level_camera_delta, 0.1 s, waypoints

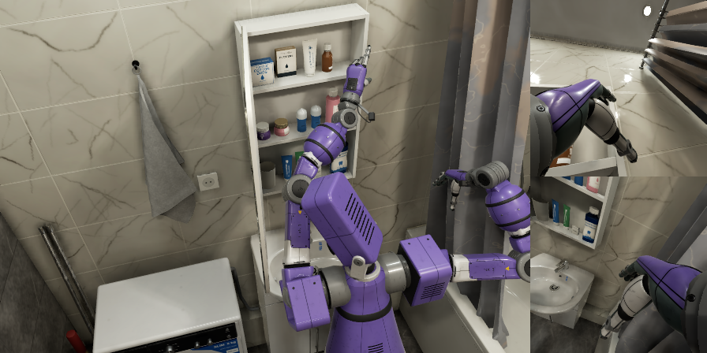R 553 1062 1121, -21 98 5, -17 -9 98, 96, tips 15 -12 123, 21 106 124, 4 106 125, -13 107 122. L 308 684 1385, 50 -3 87, 10 99 -3, 72, tips 15 12 123, 15 -106 124, 6 -43 74, -10 -40 66. Camera 2417, -4 64 77, 100 7 0

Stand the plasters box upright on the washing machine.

R500500500500500499500t500500500i500500500r500500500 L477476497498494483499t500500500i500500500m500500500r500500500
